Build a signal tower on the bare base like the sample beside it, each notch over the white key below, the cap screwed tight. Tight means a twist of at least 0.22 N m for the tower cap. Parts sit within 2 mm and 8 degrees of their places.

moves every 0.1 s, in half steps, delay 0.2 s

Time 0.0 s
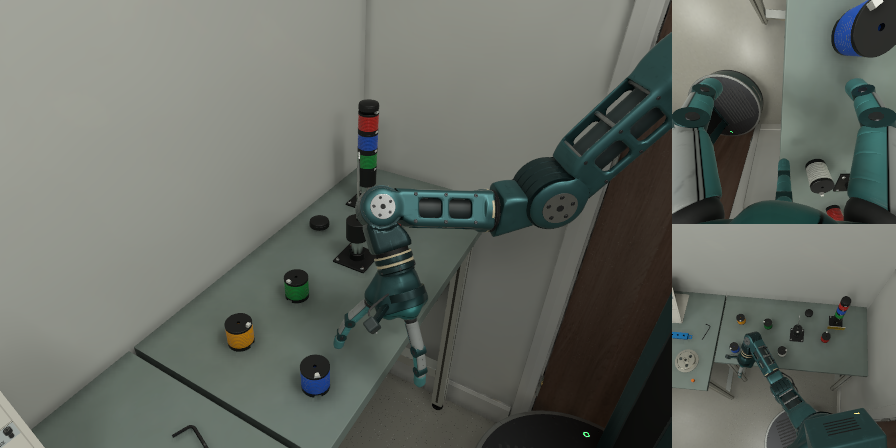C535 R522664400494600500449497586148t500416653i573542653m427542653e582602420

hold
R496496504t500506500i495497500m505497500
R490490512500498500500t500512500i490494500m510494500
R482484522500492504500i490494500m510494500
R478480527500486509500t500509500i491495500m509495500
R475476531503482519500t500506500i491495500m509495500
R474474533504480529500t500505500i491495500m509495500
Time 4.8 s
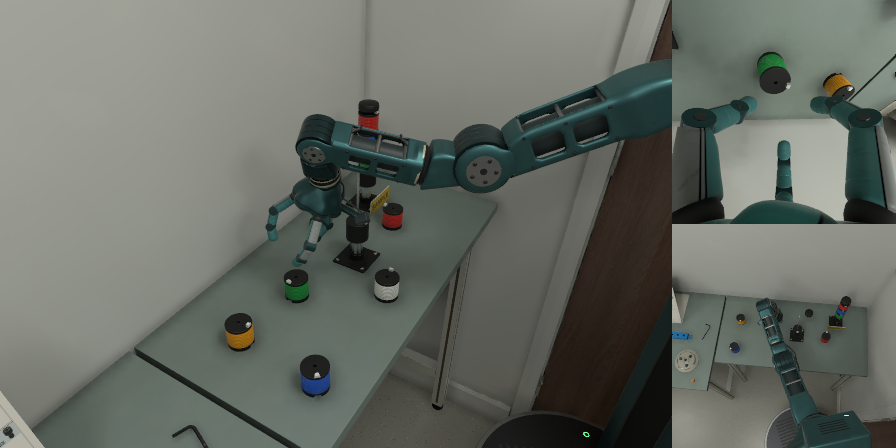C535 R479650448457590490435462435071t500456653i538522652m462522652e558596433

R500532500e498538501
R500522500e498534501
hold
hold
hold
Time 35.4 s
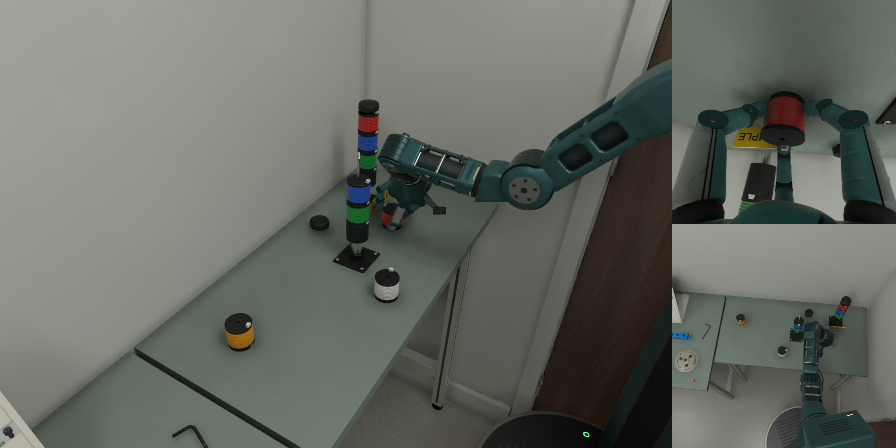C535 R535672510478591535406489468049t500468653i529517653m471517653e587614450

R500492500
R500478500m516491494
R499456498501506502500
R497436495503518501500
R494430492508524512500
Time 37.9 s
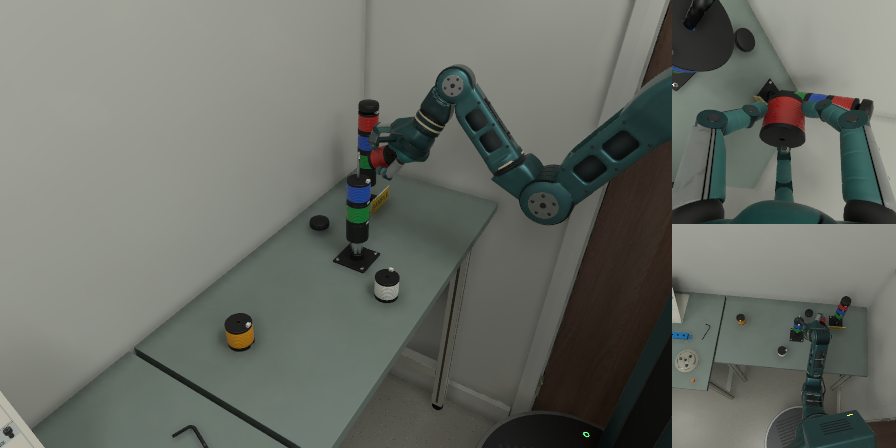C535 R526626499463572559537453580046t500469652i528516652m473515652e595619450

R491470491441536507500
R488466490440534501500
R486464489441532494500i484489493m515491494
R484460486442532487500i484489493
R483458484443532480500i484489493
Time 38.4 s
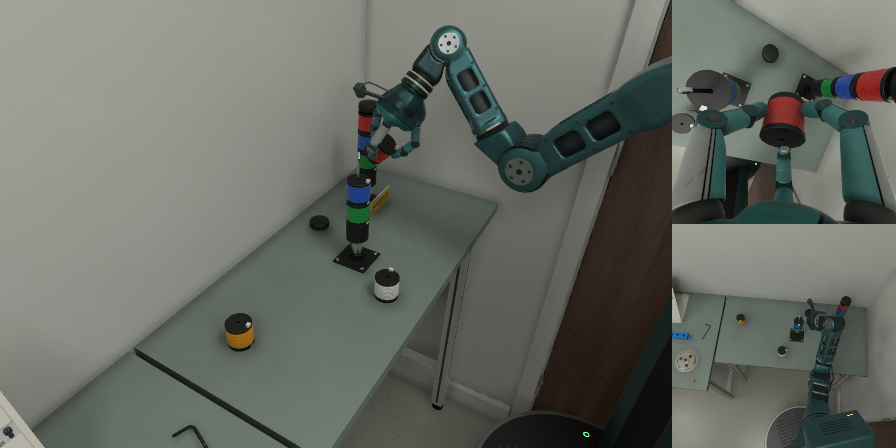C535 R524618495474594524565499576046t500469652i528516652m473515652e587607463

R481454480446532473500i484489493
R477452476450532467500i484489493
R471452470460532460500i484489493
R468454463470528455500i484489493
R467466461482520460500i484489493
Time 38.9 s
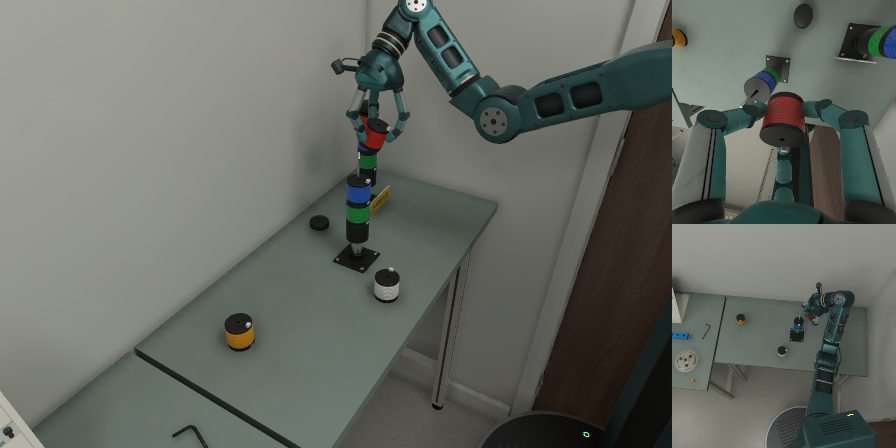C535 R519607489499599483585510552046t500469652i528516652m473515652e578591471

R470484463492510471500i484489493
R478498471498504483500i484489493
R486506478i484489493
R491508487i484489493
R495508494i484489493
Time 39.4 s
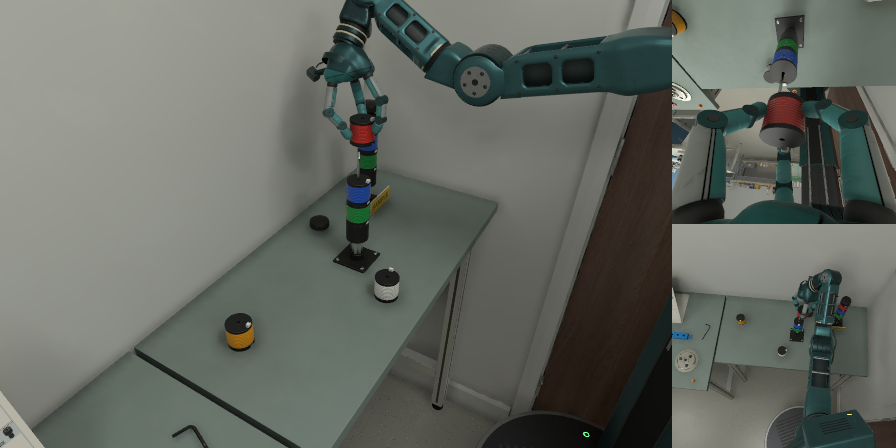C535 R512601480523593471591490540046t500469652i528516652m473515652e565572470

R496504497i484488493
Ri484488493
Ri484488493
Ri484488493
Ri484488493
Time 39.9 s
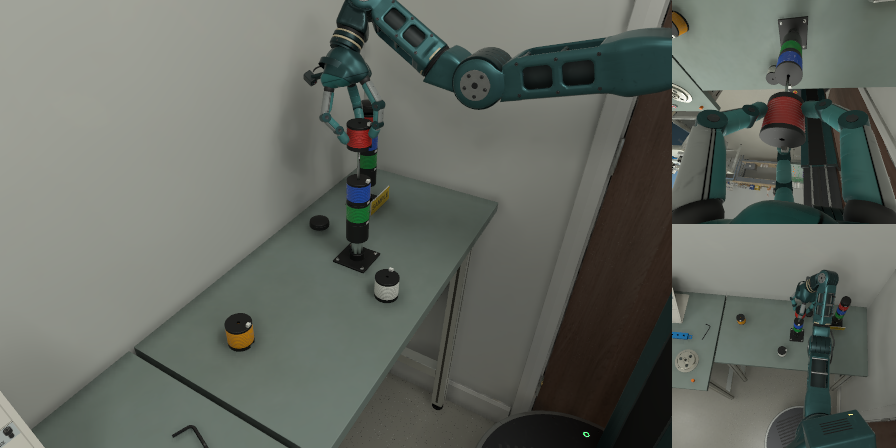C535 R511603478523593471591490540046t500469652i528516652m473515652e565573468

R502502499i484488493
R501506497498502501500i484488493
R500510496i484488493
R501510497501502502500i484488493
R499510498i484488493
R500512500i484488493
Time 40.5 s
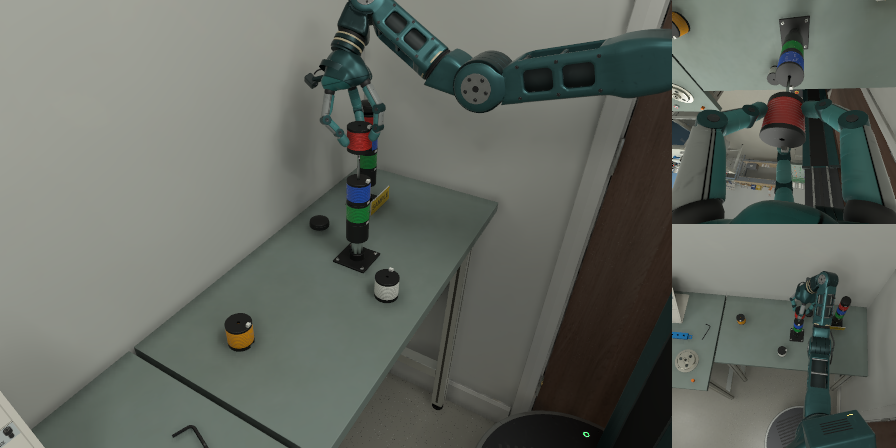C535 R511604478522593470592491539046t500469652i528516652m473515652e566576468

R500512500i484488493
R500512500i484488492
R500508500i484488492
R500504500i484488493
Ri484488493
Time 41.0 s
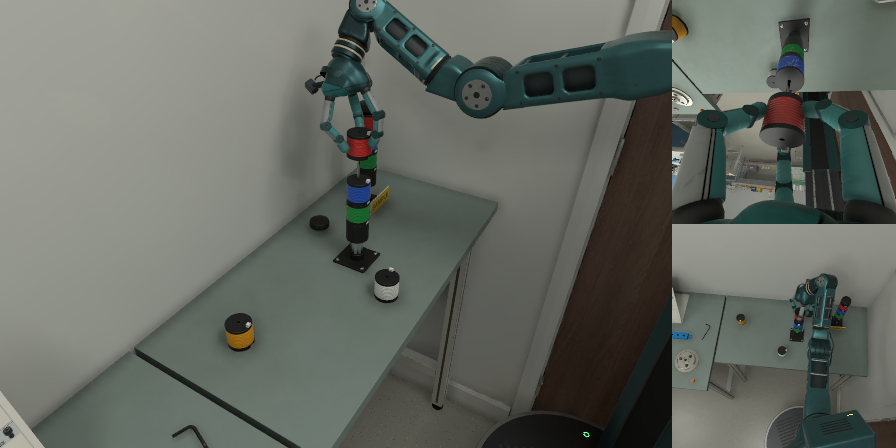C535 R511607478521593470592491539046t500469652i528516652m473515652e566577468

Ri484488493
Ri484488493
R502504499i484488493
R500516500i484488493
R500530500i484488493
R500544500i484488493
R500548500i484488493
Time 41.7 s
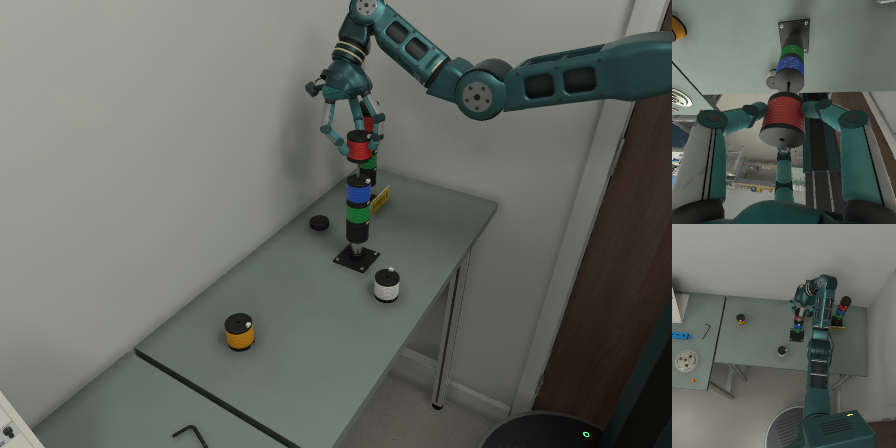C535 R511610478521593470592491539046t500469652i528516652m473515652e567579467

R502538499i484488493
R500524500500502500500i484488493
R500518500i484488493
R500512500500500500500i485488493
Ri485487493
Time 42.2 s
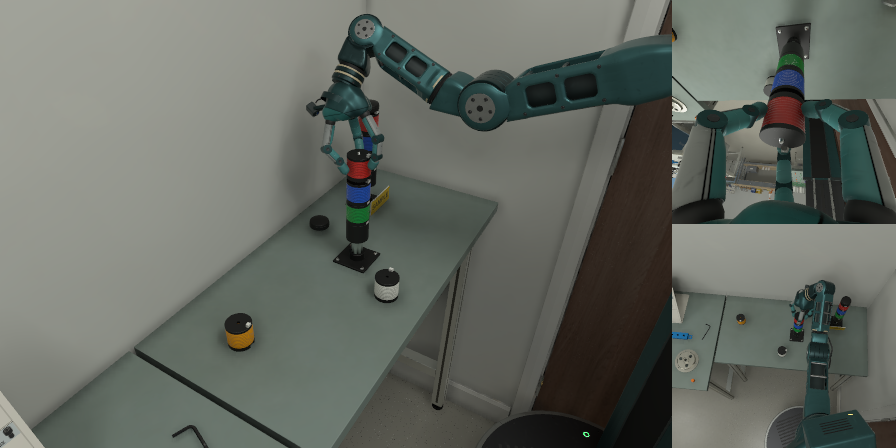C535 R511619478521593470592491539046t500469652i528516652m473515652e568583466

Ri485487493
Ri485487493
Ri485487493
Rt500508497i491492496m509495497
Rt500501500i498499500m502499500
R500500500t500499500i501500500m499500500
R500498500t500498500i501501500m499501500
R500492500t500498500i501501500m498501500
R496482502t500498500i502501500m498501500
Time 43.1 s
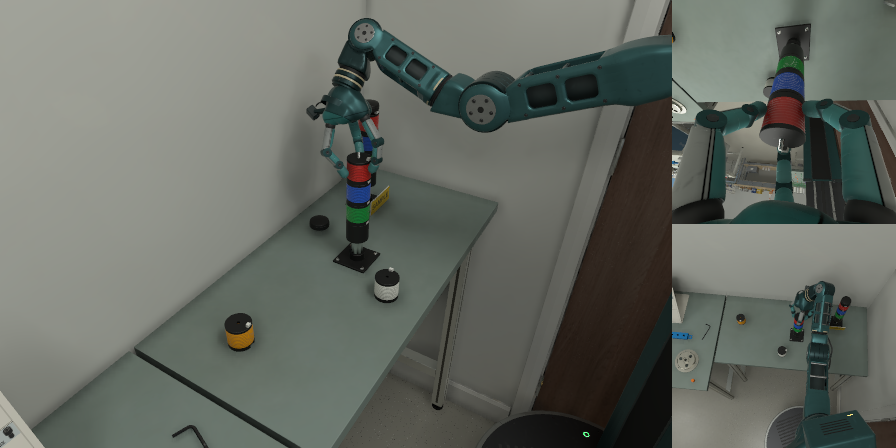C535 R511621478521593470592491539050t500467652i529517653m472516652e568583466

R494470510499502503500t500493500i506503500m494503500
R487460522499508507500t500490500i508505500m491505500
R481460530498512510500t500491500m492505500
R482470527499514512500m494503500
R488484520498512510500m498501500
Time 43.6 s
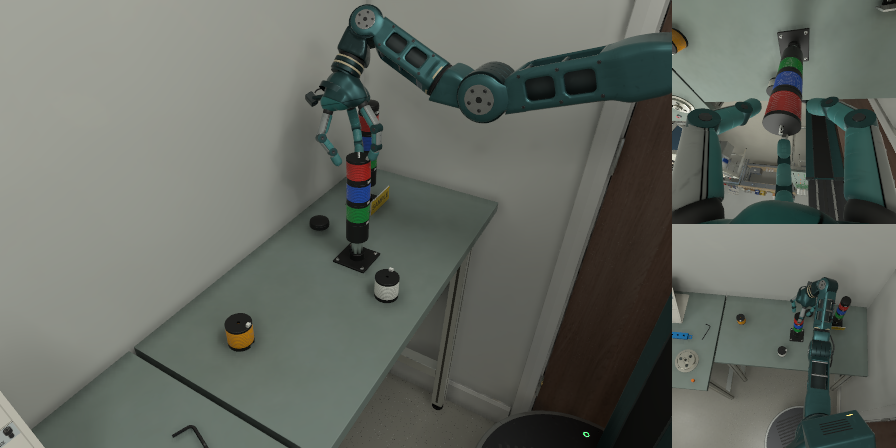C535 R509613482516594469594496534068t500458653i536521653m463521653e567578469

R491492513500510509500
R493494508501508506500
R495496507501506506500
R494496510501506506500
R493496513503508505500
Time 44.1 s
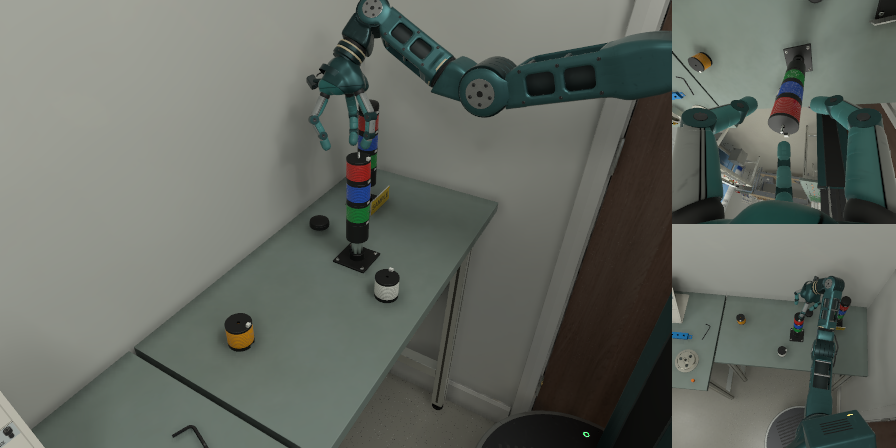C535 R506610485506594468597503526072t500456652i538522653m461523653e569578471

R489494514504512507500
R482494522505516511500
R474496529509522513500
R469502531512526514500
R470510524513522512500
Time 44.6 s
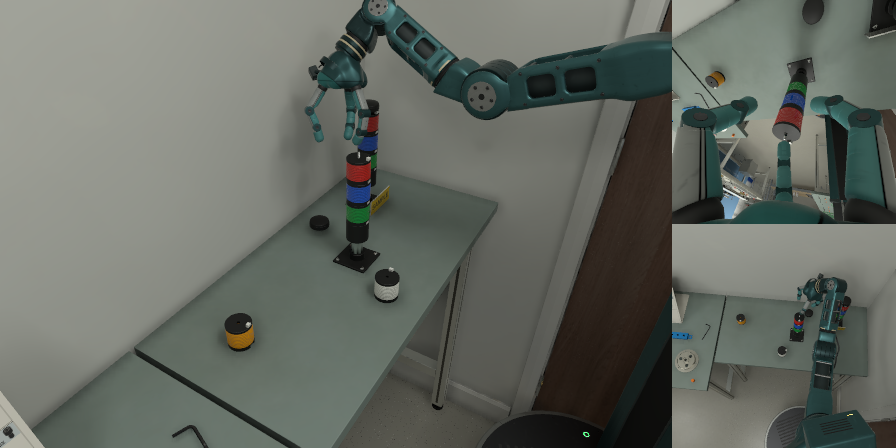C535 R501609491494596472599510513072t500456652i538522653m461523653e570580472

R476512514511516508500
R484512508507512505500
R489510505505508502500
R492510502505506502500
R492512502505508502500
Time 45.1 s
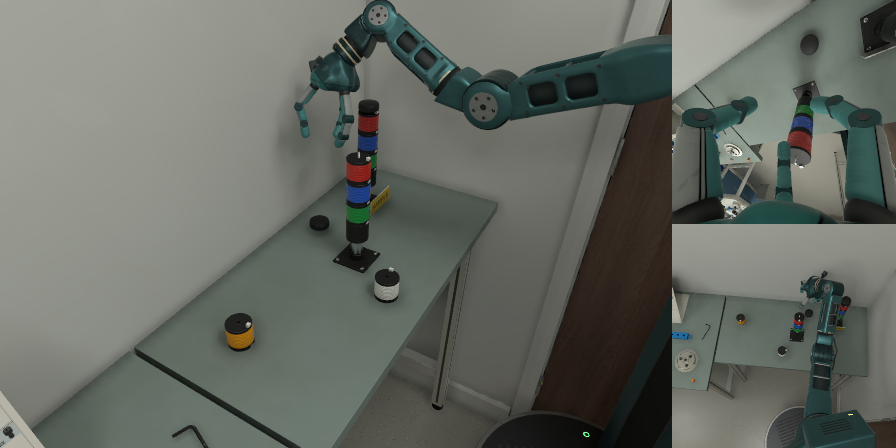C535 R495611495484597481599516499072t500456652i538522653m461523653e571584469

R488520508507512501500
R484532517513520500500
R482544527517528498500
R482554536517534494500
R486552539516530492500
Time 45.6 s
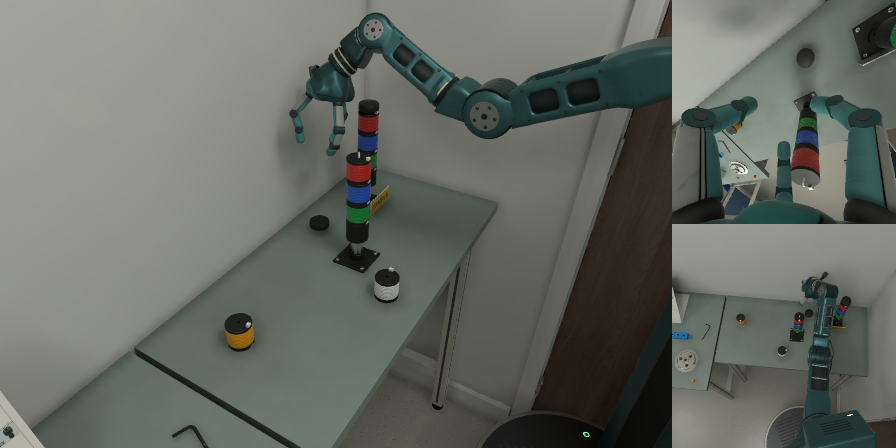C535 R492617498482598491598517488072t500456652i538522653m461523653e571586467

R493538535511520495500
R497526526505510497500
R499516516
R498508510502502499500
R499506507
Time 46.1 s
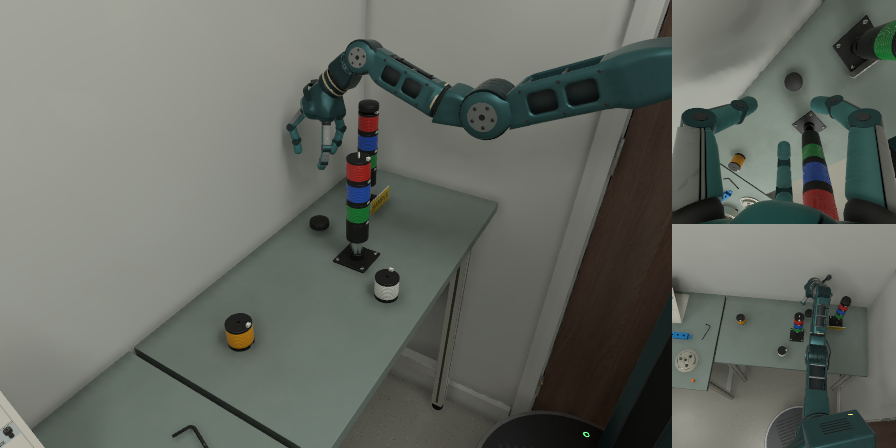C535 R490628508487599503595514471072t500456652i538522653m461522653e569585465

R498506505
R500508504
R500504504
R502502504
R501500502
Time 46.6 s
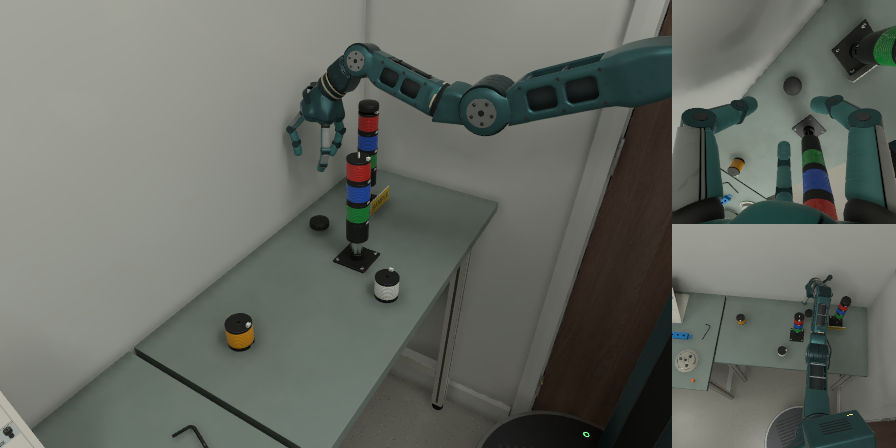C535 R489630509487599504595514471072t500456652i538522653m461522653e568584465

hold
hold
R500502500
R500510500e500510500
R500524500e500524500
R500536500e500538500
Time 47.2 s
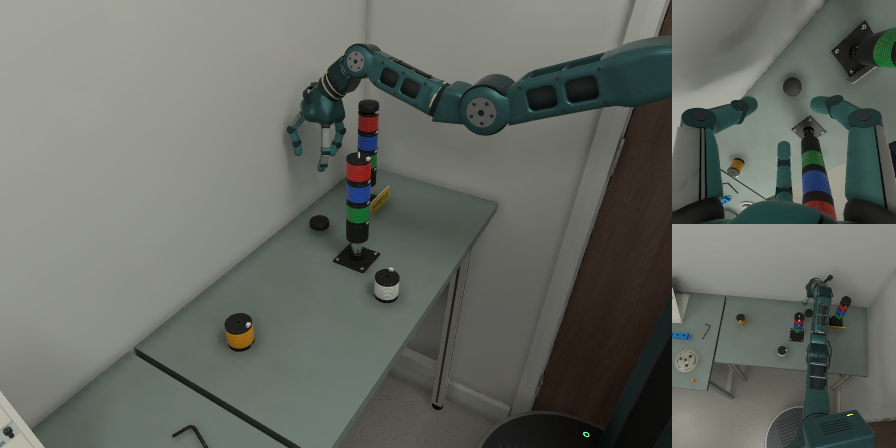C535 R489631509487599504595514471072t500456652i538522653m461522653e568585466

R500546500e500544500
R499552498e502546499
R499552498e502544499
R500544500e500542500
R500540500e500542500
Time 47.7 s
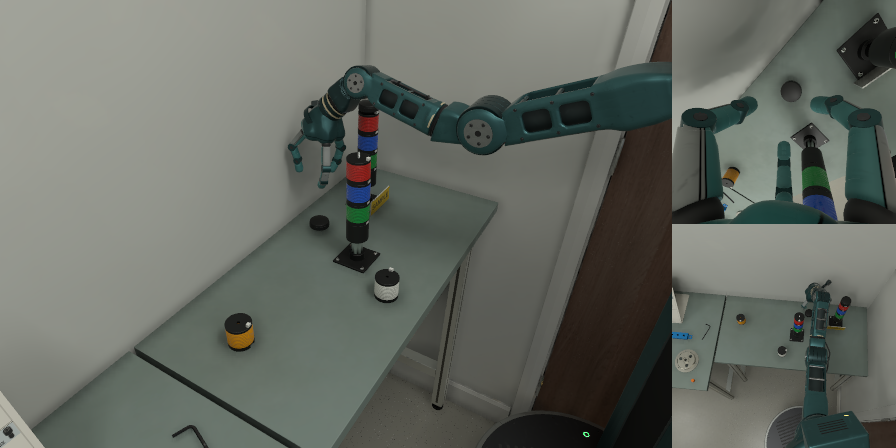C535 R489644509487599504595514471072t500456652i538522653m461522653e568596465

R500538500e500542500
R500540500e500542500
R500542500e500542500
R500542500e500542500
R500540500e500542500
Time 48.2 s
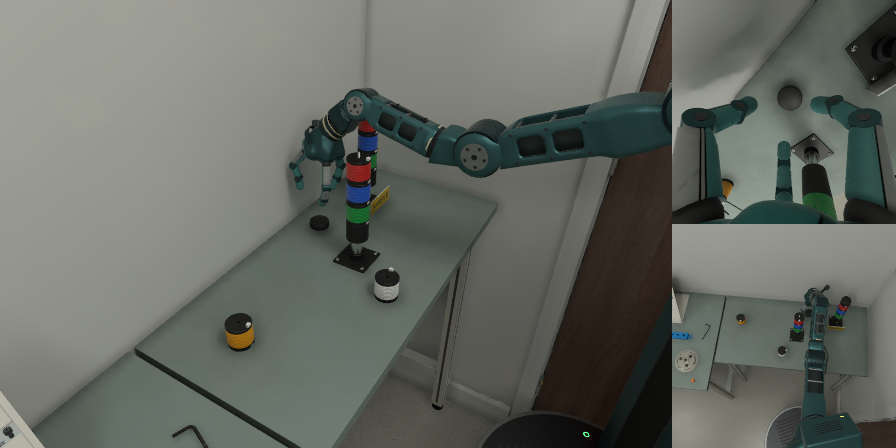C535 R489654509487599504595514471072t500456652i538522653m461522653e568605465

R500540500e500542500
R500536500e500540500
R500526500e498536501
hold
hold
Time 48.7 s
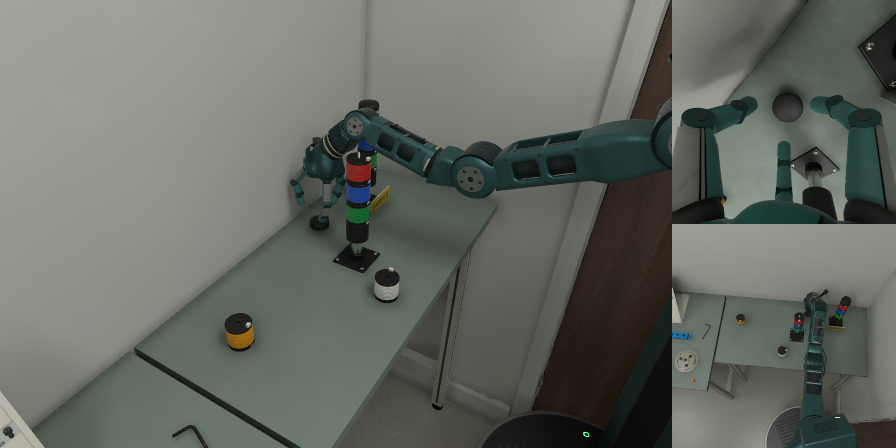C535 R489665509487599504595514471072t500456652i538522653m461522653e568619466

hold
hold
hold
R502514499t500502500i498499500m502499500
R501526497500502500500i497498500m503498500
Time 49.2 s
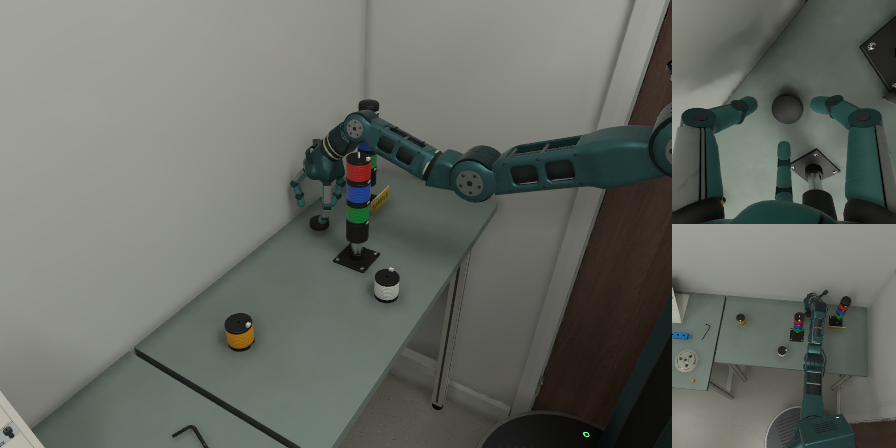C535 R489665509487599504595514471072t500456652i538522653m461522653e568619466

R501536497t500507499i491495498m509495498
R500538500t500501500i499500500m501499500
R500534500t500506499i493496499m507496499
R500526500t500498501i503502501m498501501
R500514500t500499500
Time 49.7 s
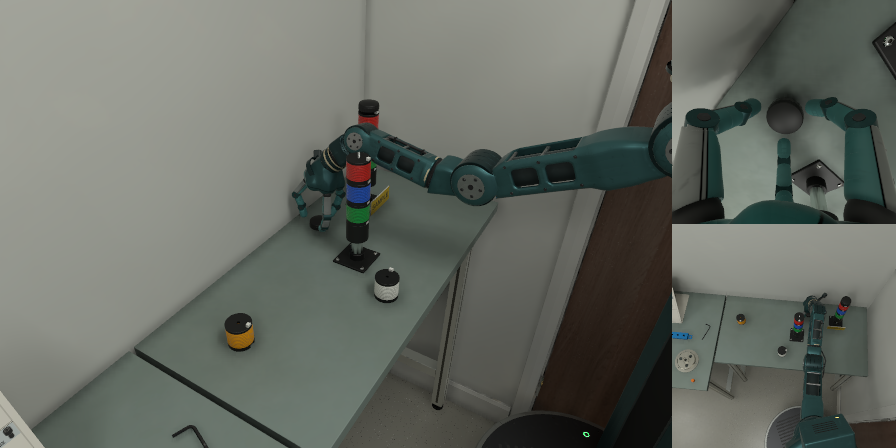C535 R490673509487599504594514470061t500460652i533519652m466520652e569621465

hold
Rt500499500
Ri502501500m498501500
Rt500502500i498499500m502499500
Rt500505500i496498500m504498500
hold
Rt500505500i496498500m504498500
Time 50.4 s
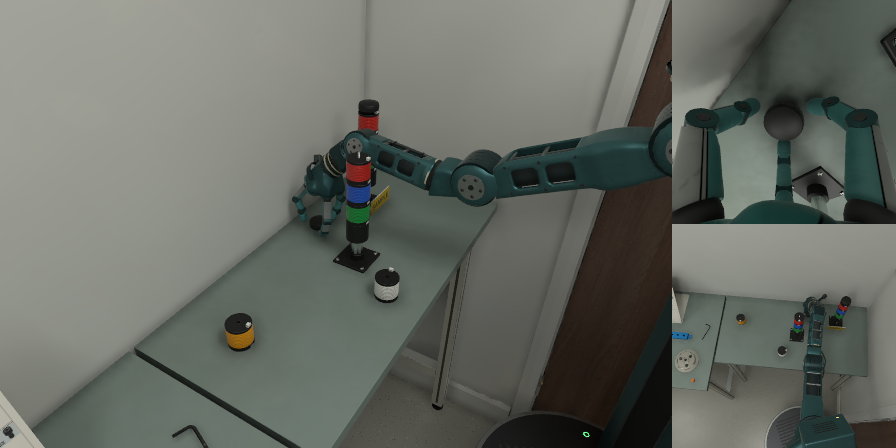C535 R490675509487599504594514470062t500460652i534520652m466520652e569621465

Rt500505500i496498500m504498500
Rt500505500i496498500m504498500
Rt500505500i496498500m504498500
Rt500505500i496498500m504498500
Rt500499500i496498500m499500500
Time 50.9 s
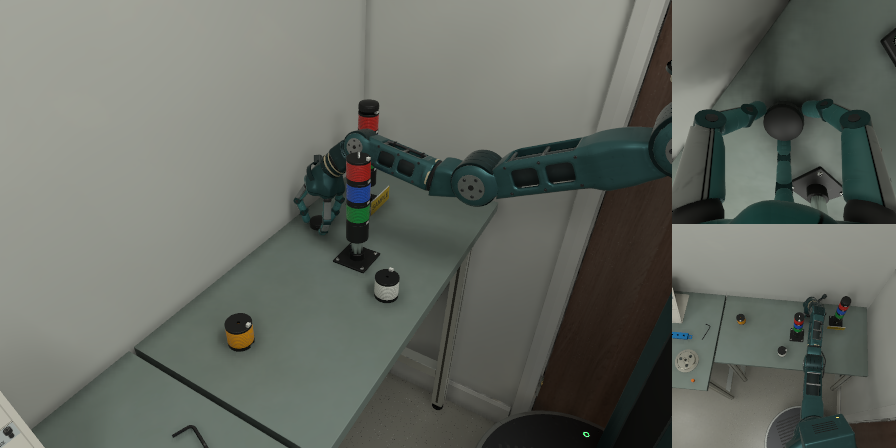C535 R490675509487599504594514470048t500468652i528516652m472516652e569621465

Rt500503499i496498499m504498499
Rt500508497i490494496m511494496
Rt500514495i485491493m517490493
Rt500514495i484491493m517490493
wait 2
R500498500
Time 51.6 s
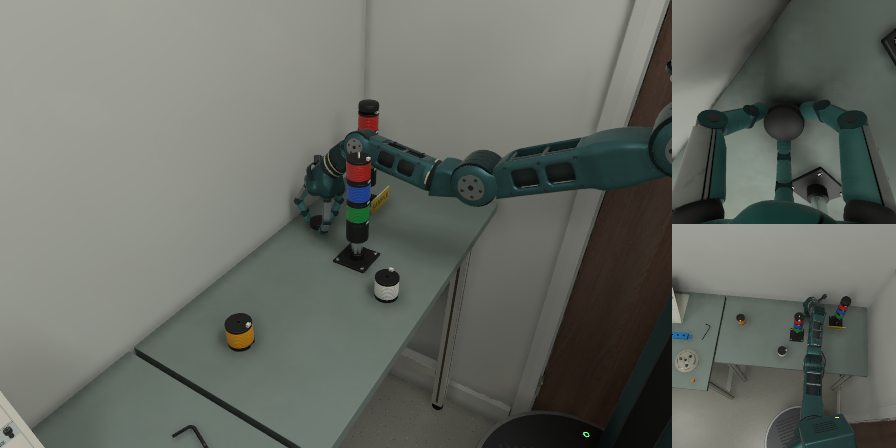C535 R490675509487599504594514470043t500470652i526515652m474515652e569621465

R500490500e500492500
R500478500e500480500
R500468500e500468500
R502460499e500462500
R502450499e500458500
R500448500e500458500
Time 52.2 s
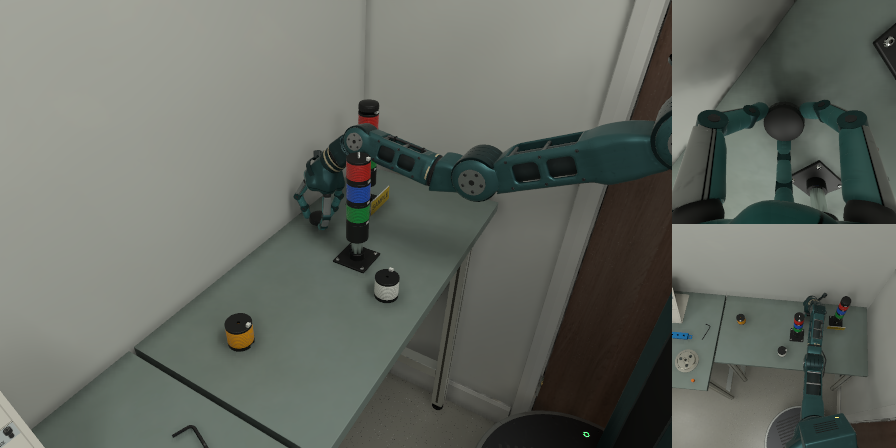C535 R490670509487599504594514470043t500470652i526515652m474515652e569615465

R500456500e500460500
R500460500e500460500
R500460500e500460500
R500460500e500460500
R500462500e500460500
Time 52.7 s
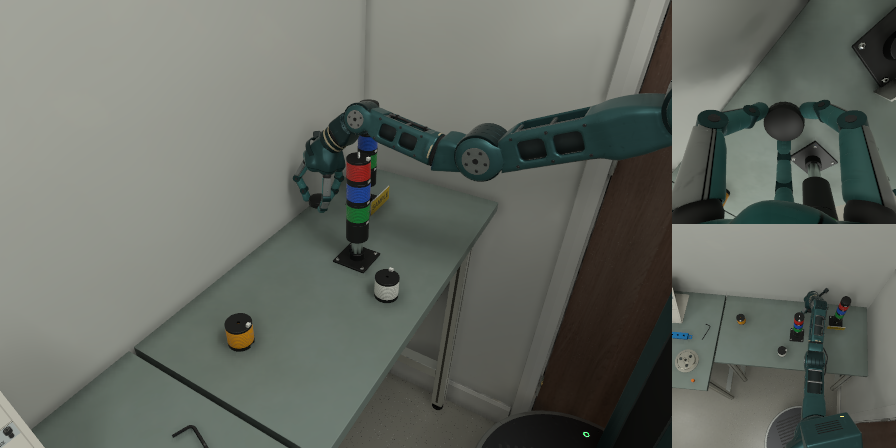C535 R490657509487599504594514470043t500470652i526515652m474515652e569604465

R500460500e500460500
R500460500e500462500
R500462500e500464500
R500464500e500464500
R499464498e500464500
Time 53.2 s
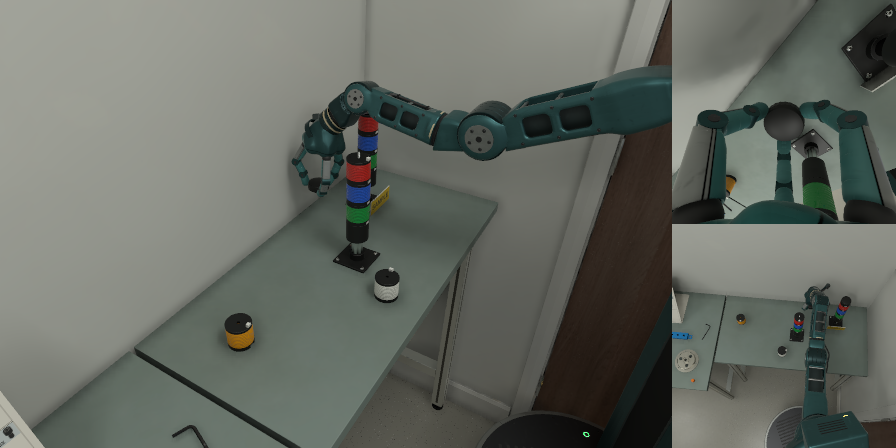C535 R490647509487599504594514470043t500470652i526515652m474515652e569593465

R499464498e502464499
R502466499e502464499
R502460499e500460500
R500458500e500458500
R500458500e500458500
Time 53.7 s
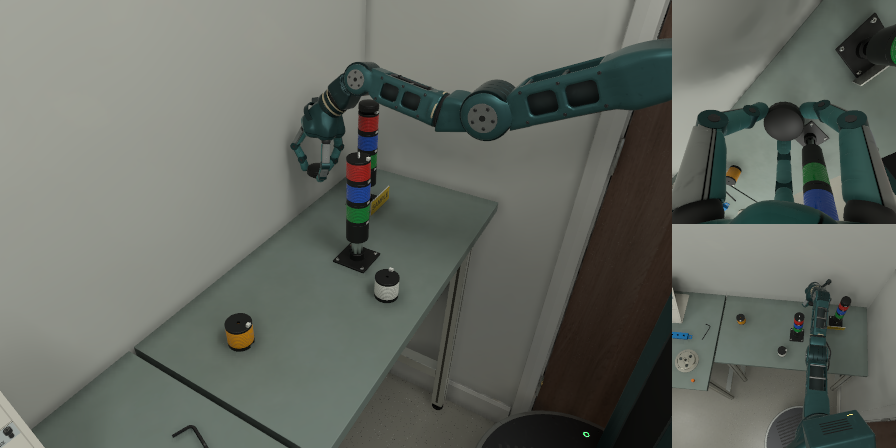C535 R490637509487599504594514470043t500470652i526515652m474515652e569583465

R500460500e500458500
R500460500e500458500
R500464500e500460500
R500472500e500462500
R500482500e500472500
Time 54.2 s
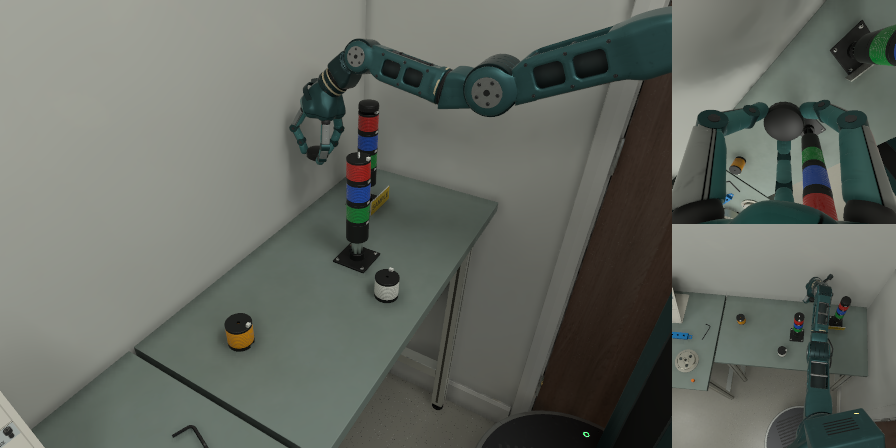C535 R490627509487599504594514470043t500470652i526515652m474515652e569574465

hold
hold
hold
hold
R501496497
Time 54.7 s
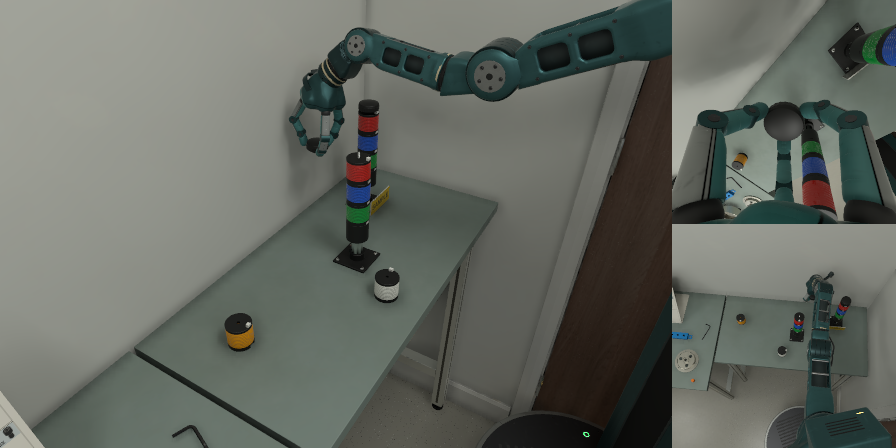C535 R490623509487599504594514470043t500470652i526515652m474515652e569568465

R506488490500498500500
R514480479500492500500
R524468468500478500500
R532458457500464500500
R540448446499450498500
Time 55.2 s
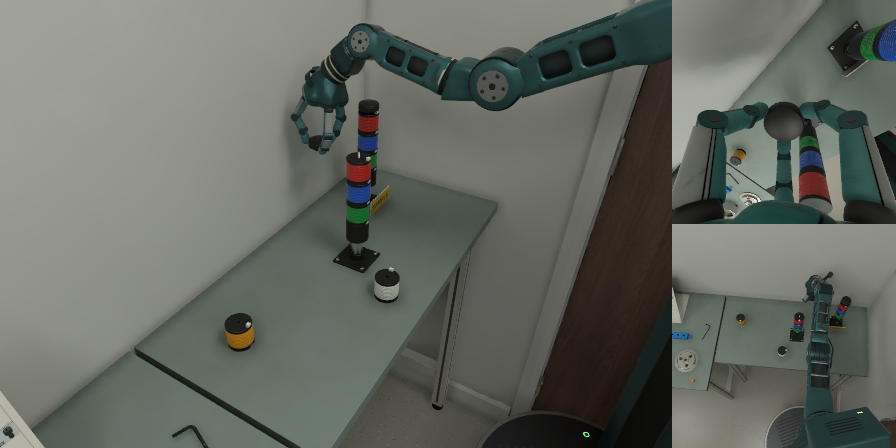C535 R492619505486599503596514477043t500470652i526515652m474515652e572574463

R546442436500440496500
R550444430501436497500
R551454427499438498500
R546474432498448496500t500512496m515490494
R538494443498462496500m515490494
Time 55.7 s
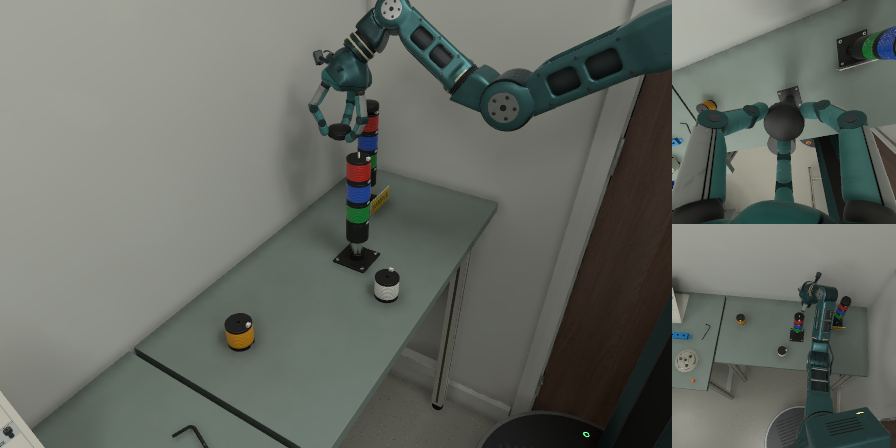C535 R505605488487599498595513529043t500470652i526515652m474515652e577582461

R528508457498478496500m515490493
R518512473m515489493
R507510487497498499500m515489494
R503504496m515490494
Rm515490494
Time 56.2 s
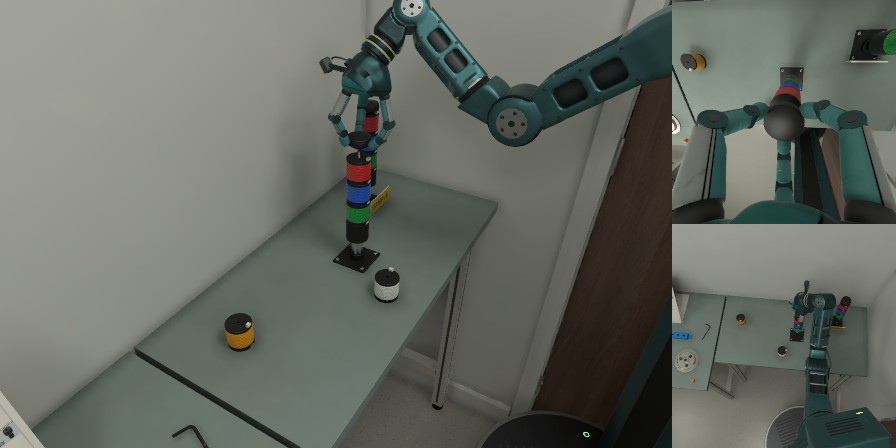C535 R512606478489599496588512546043t500470652i526515652m474515652e579586458

Rm515489494
Rm515489494
R498504501m515489494
R498508501m515489493
R498510501m515489493
R500510500m515489493
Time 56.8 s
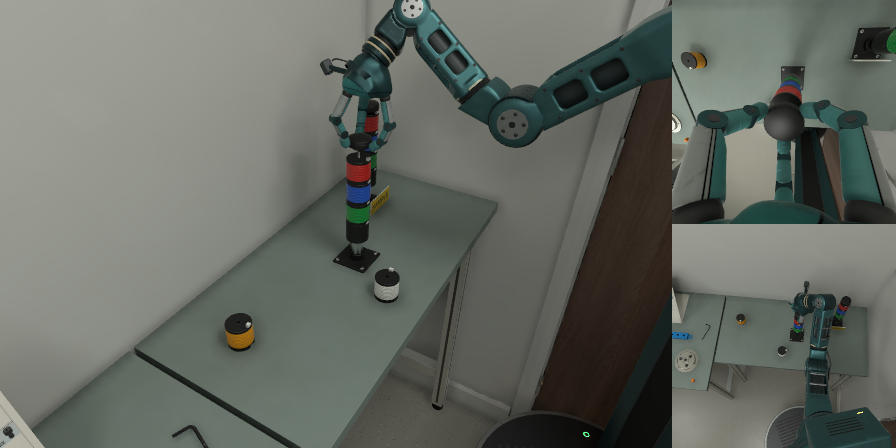C535 R511607478489599495588512546043t500470652i526515652m474515652e580587458

R500512500m515489493
R500512500m515489494
R500510500m515489494
R500510500m515489494
R500508500m515489493
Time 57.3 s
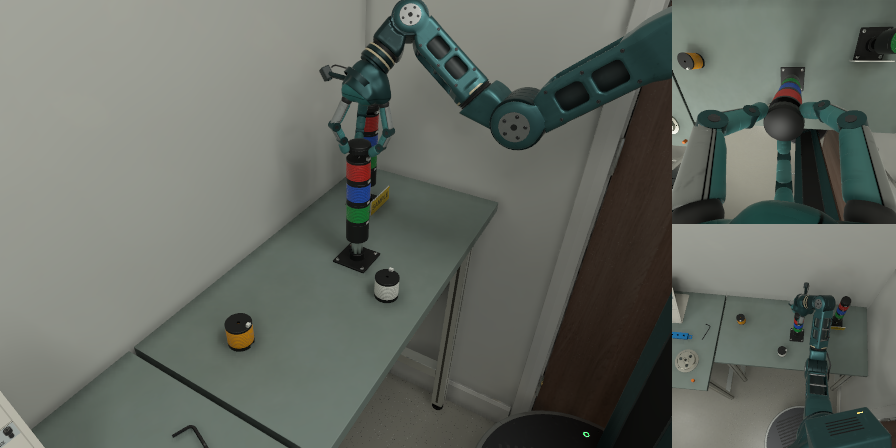C535 R511610478489599495588512546043t500470652i526515652m474515652e581588457

R500504500m515489493
Rm515489493
Rm515489494
Rm515489494
R500502500500504500500m515489494
R500502500500510500500m515489494
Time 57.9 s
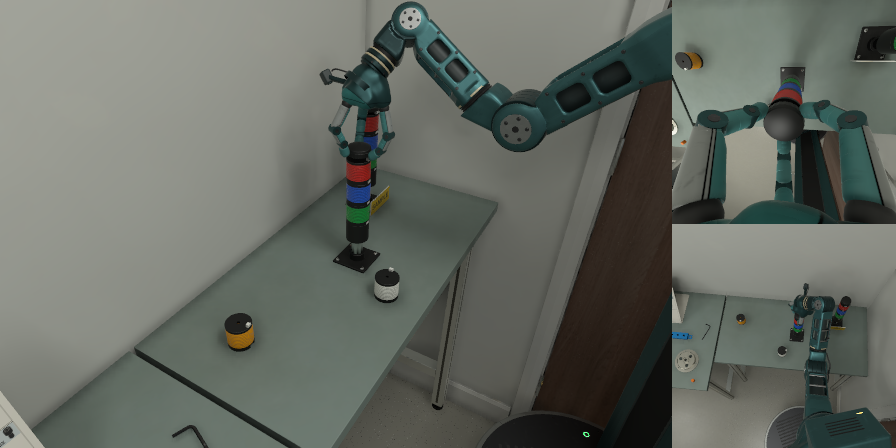C535 R511611478489599495588512546043t500470652i526515652m474515652e581588457

R500502500500518500500m515489493
R500502500500530500500m515489494
R500502500500540500500m515489494
R500502500500546500500m515489493
R500502500500546500500m515489493
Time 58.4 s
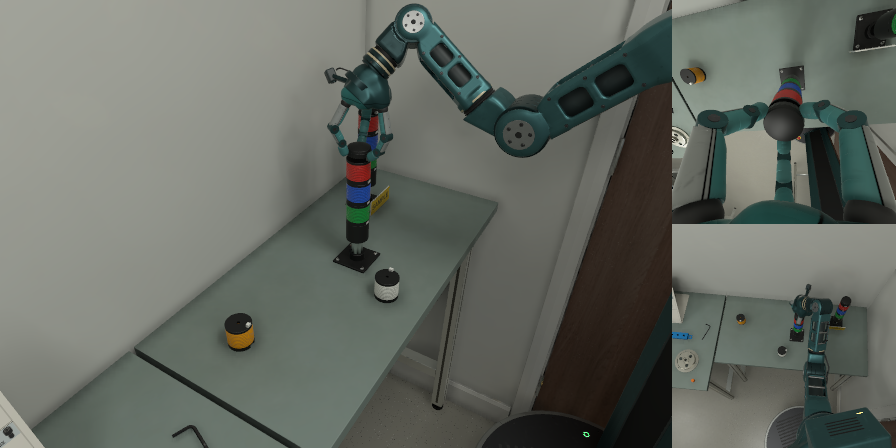C535 R511611478488599497596512526043t500470652i526515652m474515652e583591454

R500502500500542500500m515489493
R500502500500532500500m515489494
R501502502500522500500m515489494
R501502502500512500500m515489494
Rm515489493
